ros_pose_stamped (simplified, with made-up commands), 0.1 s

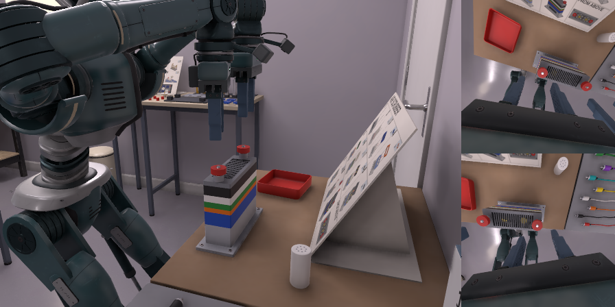R 414 -212 242, 0 0 -100, 17 -99 0, 52. L 441 -52 251, -1 1 -100, -6 -100 -1, 52. Base. Camera 573 -824 393, -20 93 -30, 98 21 -1
right_pose: {position: {x: 0.4143, y: -0.2116, z: 0.2417}, orientation: {x: 0.996, y: 0.084, z: -0.001, w: 0.000}}
right_gripper: {position: 0.0515}
left_pose: {position: {x: 0.4409, y: -0.0521, z: 0.2513}, orientation: {x: -1.000, y: 0.029, z: 0.004, w: 0.003}}
left_gripper: {position: 0.0522}
base: {forward: 0.0000, left: 0.0000, turn_left: 0.000}

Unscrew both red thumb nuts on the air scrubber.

right_pose: {position: {x: 0.4157, y: -0.2117, z: 0.2377}, orientation: {x: 0.998, y: -0.065, z: -0.001, w: 0.000}}
left_pose: {position: {x: 0.4388, y: -0.0598, z: 0.2423}, orientation: {x: -0.992, y: -0.123, z: 0.005, w: 0.003}}
base: {forward: -0.0001, left: -0.0002, turn_left: 0.000}
